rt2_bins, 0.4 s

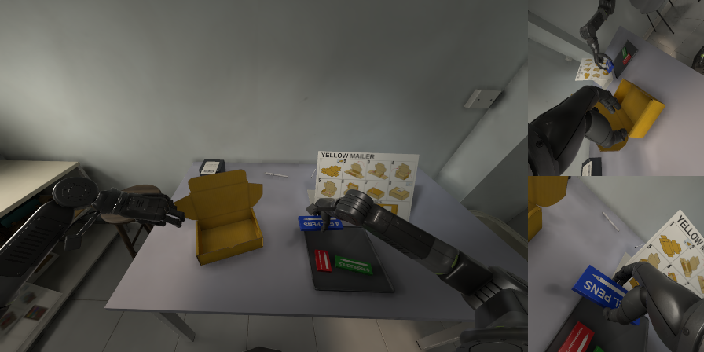R 441 -334 110, 1 0 -100, 98 -21 1, 51, tips 15 14 125, 23 81 126, 6 80 126, -10 42 56, -22 41 51. L 495 166 194, 29 -23 -93, 26 95 -16, 39, tips 14 -20 124, 24 -74 125, 6 -74 125, -10 -40 66, -22 -39 59. Base. Head -15 36. Camera 98 -23 643, 76 -20 -62, -25 -97 1

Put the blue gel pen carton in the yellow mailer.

0 152 197 133 128 129 154 158 128 128 128 128 128 128 128 128 128 128 128 128 128 128 128 128 128 128 128 128 128 152 128 128 128 128 128 128 128 128 128 128 128 128 128 128 128 128 128 128 128 128
